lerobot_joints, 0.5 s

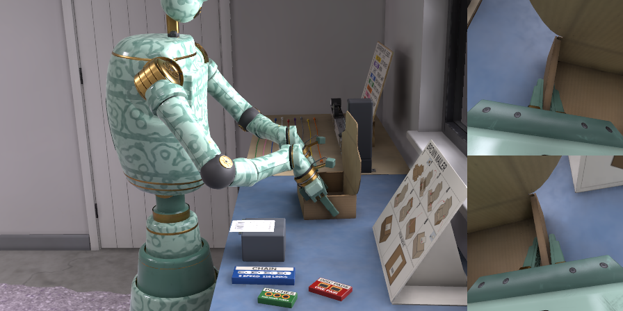R joints 42 31 -63 95 39 -78 77, 534 -145 27, 58 5 -81, 10 -99 1, 17. L joints 42 18 -66 93 38 -97 99, 508 82 25, 56 7 -83, 10 -99 -1, 9. Torso joints 382. Base. Camera 481 -1861 702, -13 95 -28, 99 13 -4
{"right_j1.pos": 41.8, "right_j2.pos": 30.7, "right_j3.pos": -63.3, "right_j4.pos": 95.4, "right_j5.pos": 39.4, "right_j6.pos": -78.1, "right_j7.pos": 77.2, "right_grip.pos": 16, "left_j1.pos": 41.7, "left_j2.pos": 18.2, "left_j3.pos": -66.1, "left_j4.pos": 93.0, "left_j5.pos": 38.1, "left_j6.pos": -97.2, "left_j7.pos": 99.3, "left_grip.pos": 8, "t1.pos": 381.5, "forward.pos": 0.0, "left.pos": 0.0, "turn_left.pos": 0.0}

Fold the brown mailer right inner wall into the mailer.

{"right_j1.pos": 41.5, "right_j2.pos": 30.0, "right_j3.pos": -63.7, "right_j4.pos": 92.7, "right_j5.pos": 37.9, "right_j6.pos": -75.4, "right_j7.pos": 76.3, "right_grip.pos": 16, "left_j1.pos": 41.5, "left_j2.pos": 18.3, "left_j3.pos": -67.3, "left_j4.pos": 92.4, "left_j5.pos": 35.5, "left_j6.pos": -95.1, "left_j7.pos": 99.4, "left_grip.pos": 0, "t1.pos": 380.6, "forward.pos": 0.0, "left.pos": 0.0, "turn_left.pos": 0.0}
